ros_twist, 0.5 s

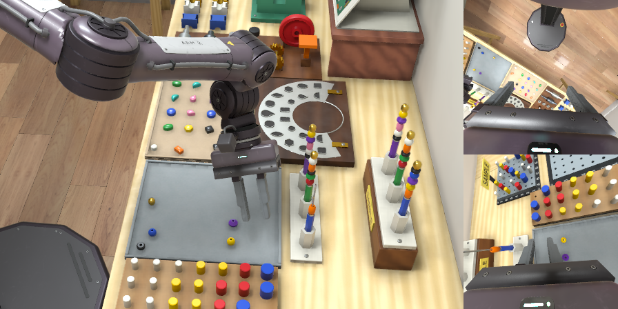R 451 -530 79, -5 -57 -82, -84 47 -28, 26. L 304 -52 413, 0 0 -100, 0 100 0, 110. Base. Camera 85 -1170 922, 32 65 -69, 90 -43 2

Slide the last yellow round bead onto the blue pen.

right_twist: {linear: {x: -0.035, y: 0.008, z: -0.019}, angular: {x: 0.47, y: -0.20, z: -0.50}}
right_gripper: {position: 0.026}
left_twist: {linear: {x: 0.000, y: 0.000, z: 0.000}, angular: {x: 0.00, y: 0.00, z: 0.00}}
left_gripper: {position: 0.110}
cmd_vel: {linear: {x: 0.000, y: 0.000}, angular: {z: 0.000}}
